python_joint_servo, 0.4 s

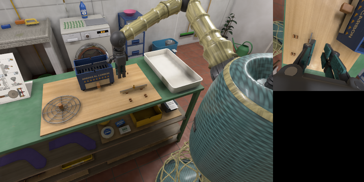R joints 135 59 41 119 -75 -73 13, 628 -340 159, 1 -1 -100, 58 -82 1, 28. Torso joints 639. Base. Camera 360 395 748, 16 -70 -69, -98 -22 1
arm.servo_j([2.365, 1.036, 0.711, 2.080, -1.314, -1.276, 0.225])
arm.gripper.move(0.028)
torso.move(0.639)
base.move(0.000, 0.000, 0.000)

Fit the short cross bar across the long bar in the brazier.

arm.servo_j([2.352, 1.086, 0.647, 2.207, -1.410, -1.217, 0.317])
torso.move(0.637)
